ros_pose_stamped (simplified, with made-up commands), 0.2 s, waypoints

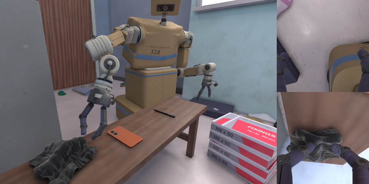R 542 -651 376, 22 -43 -87, 89 45 0, 30, tips 0 -23 146, 0 23 146. L 341 280 273, -6 0 -100, 0 -100 0, 126, tips 0 75 146, 0 -74 147. Camera 980 -738 646, -81 51 -29, 53 85 1
right_pose: {position: {x: 0.5421, y: -0.6513, z: 0.3760}, orientation: {x: 0.509, y: 0.823, z: -0.131, w: 0.215}}
right_gripper: {position: 0.0295}
right_thumb: {thumb_x: 0.0000, thumb_y: -0.0235, thumb_z: 0.1461}
right_index: {index_x: 0.0000, index_y: 0.0227, index_z: 0.1464}
left_pose: {position: {x: 0.3411, y: 0.2799, z: 0.2733}, orientation: {x: -1.000, y: 0.000, z: 0.028, w: 0.000}}
left_gripper: {position: 0.1261}
left_thumb: {thumb_x: 0.0000, thumb_y: 0.0746, thumb_z: 0.1460}
left_index: {index_x: 0.0000, index_y: -0.0741, index_z: 0.1465}

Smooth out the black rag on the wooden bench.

right_pose: {position: {x: 0.5652, y: -0.6707, z: 0.3500}, orientation: {x: 0.511, y: 0.820, z: -0.138, w: 0.219}}
right_gripper: {position: 0.0298}
right_thumb: {thumb_x: 0.0000, thumb_y: -0.0237, thumb_z: 0.1461}
right_index: {index_x: 0.0000, index_y: 0.0231, index_z: 0.1463}
left_pose: {position: {x: 0.3407, y: 0.2792, z: 0.2737}, orientation: {x: -1.000, y: 0.000, z: 0.027, w: -0.001}}
